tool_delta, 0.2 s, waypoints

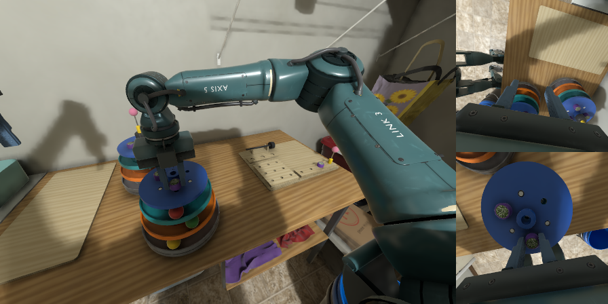R -131 262 276, 0 100 1, 93 0 38, 27. L -394 132 219, 1 100 0, -37 0 93, 54. Base. Camera 463, 0 54 84, 100 0 0

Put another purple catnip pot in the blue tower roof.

R500500509500499500497 L500500500
